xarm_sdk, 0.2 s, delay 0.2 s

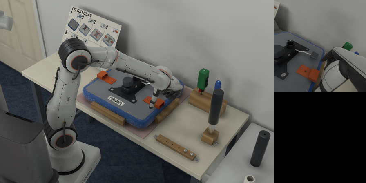R 552 -257 132, 7 22 -97, 97 -24 1, 90, tips 21 -8 177, 23 143 178, 8 63 122, -15 59 122, -31 59 123. Base. Camera -748 -687 1298, 71 30 -64, 40 -92 0
arm.set_servo_cartesian([552.0, -257.5, 132.1, 179.2, -13.5, 76.3])
arm.set_gripper_position(563)
arm.move_thumb(21.2, -8.3, 177.3)
arm.move_index(22.6, 143.4, 178.0)
arm.move_middle(8.3, 63.0, 121.8)
arm.move_ring(-15.0, 59.3, 122.0)
arm.move_little(-31.4, 58.9, 123.5)
base.move(0.0, 0.0, 0.0)

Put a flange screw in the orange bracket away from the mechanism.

arm.set_servo_cartesian([552.0, -257.3, 132.0, 179.2, -13.5, 76.3])
arm.set_gripper_position(619)
arm.move_thumb(21.9, -15.9, 174.6)
arm.move_index(21.5, 148.1, 176.4)
arm.move_middle(8.6, 62.0, 105.6)
arm.move_ring(-14.5, 56.3, 97.6)
arm.move_little(-29.9, 56.0, 84.9)
base.move(-0.1, 0.0, 0.0)
